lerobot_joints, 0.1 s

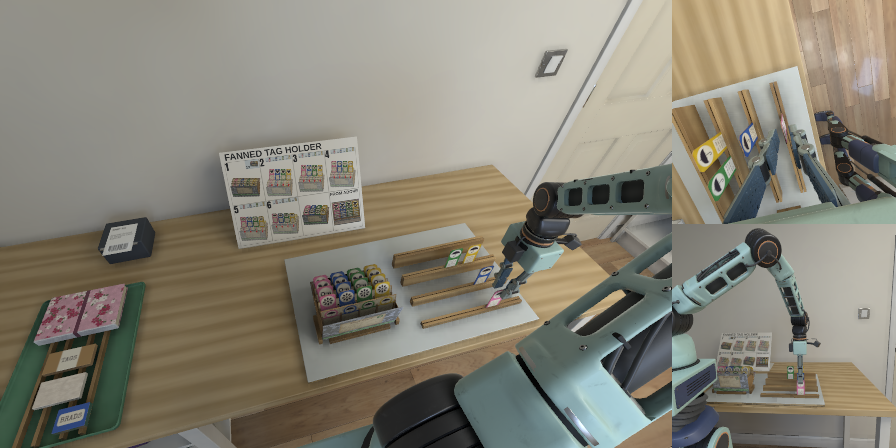R joints 85 52 43 102 -48 46 -108, 324 -402 116, 0 0 -100, -100 0 0, 20. Torso joints 445. Base. Head -15 45. Camera -1 114 784, 68 -18 -71, -26 -97 0
{"j1.pos": 85.3, "j2.pos": 51.6, "j3.pos": 42.7, "j4.pos": 102.4, "j5.pos": -47.9, "j6.pos": 46.0, "j7.pos": -107.8, "grip.pos": 14, "t1.pos": 444.9, "forward.pos": 0.0, "left.pos": 0.0, "turn_left.pos": 0.0, "pan.pos": -15.0, "tilt.pos": 45.1}

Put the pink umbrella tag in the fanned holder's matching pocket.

{"j1.pos": 84.4, "j2.pos": 52.7, "j3.pos": 41.6, "j4.pos": 102.2, "j5.pos": -48.8, "j6.pos": 44.9, "j7.pos": -107.1, "grip.pos": 14, "t1.pos": 445.0, "forward.pos": 0.0, "left.pos": 0.0, "turn_left.pos": 0.0, "pan.pos": -14.9, "tilt.pos": 45.1}
